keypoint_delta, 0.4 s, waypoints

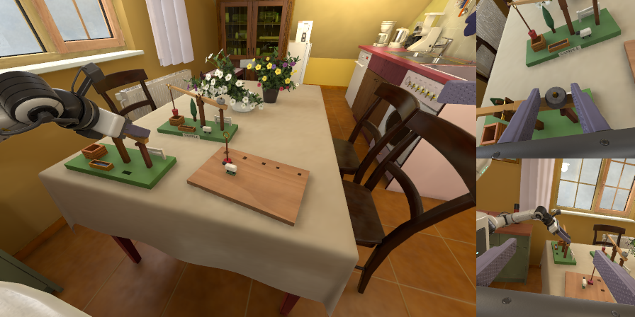R 225 63 148, -92 7 38, 38 1 92, 128. L -301 251 480, 7 61 79, 93 26 -28, 51. Base. Camera 418, 0 60 80, 100 0 0

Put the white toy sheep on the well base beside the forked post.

L506480473 B500500500
